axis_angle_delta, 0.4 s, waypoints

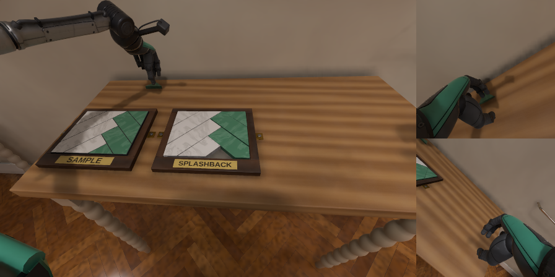R 498 -335 175, 0 0 -100, 94 35 0, 32, tips 15 24 124, 24 70 126, 6 71 126, -10 40 66, -22 39 60. L 679 393 69, 0 1 -100, -95 -31 -1, 41, tips 15 -19 124, 24 -75 125, 6 -75 125, -10 -40 66, -21 -39 60. Base. Head 17 34. Camera 178 26 355, 65 24 -72, 29 -96 -6

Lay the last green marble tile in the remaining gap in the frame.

right position: 0.0 0.0 0.0; gripper: 3.2; thumb: 0.0 0.0 0.0; index: 0.0 0.0 0.0; middle: 0.0 0.0 0.0; ring: 0.0 0.0 0.0; little: 0.0 0.0 0.0
left position: 4.1 4.1 -2.8; rotation: 0.02 0.00 -1.00 6.3; gripper: 5.5; thumb: 0.0 0.7 0.0; index: 0.0 -0.7 0.0; middle: 0.0 -0.7 0.0; ring: 0.0 0.0 0.0; little: 0.0 0.0 0.0
base: 0.0 0.0 0.0
